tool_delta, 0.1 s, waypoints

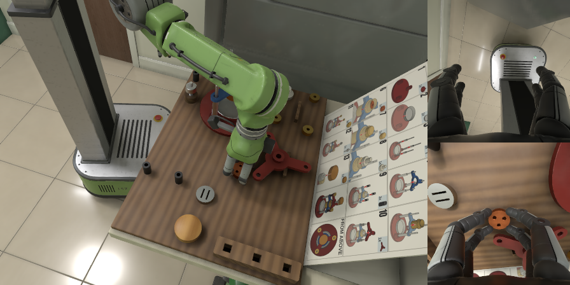R 101 635 384, 0 100 0, 42 0 91, 23, tips 18 -19 146, 18 20 146, -18 21 147, -18 -19 147. L -145 830 1086, 0 100 0, 2 0 -100, 126, tips 18 74 147, 18 -74 147, -18 -74 147, -18 74 147. Base. Camera 1526, 5 81 58, 100 -6 0

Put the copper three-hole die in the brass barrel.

R501500498500500500477t500509498i500485496m500487496r500510496 L500500500500500500500 B500500500
